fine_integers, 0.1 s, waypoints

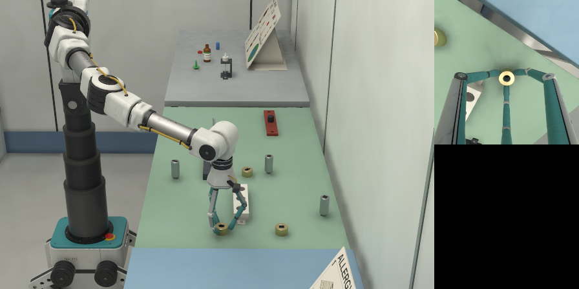R 538 -650 23, 0 0 -100, -100 2 0, 38, tips 0 -26 199, 22 13 199, -22 13 199. Base. Camera 522 -2314 1109, 0 90 -44, 100 0 0
53834,-65042,2258,22043,-22383,-56,3833,0,-2558,19911,2210,1263,19939,-2236,1260,19893,0,0,0

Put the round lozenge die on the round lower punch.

53811,-65011,2141,22057,-22372,-36,2056,0,-2105,19911,1781,1048,19942,-1904,1040,19894,1,48,1
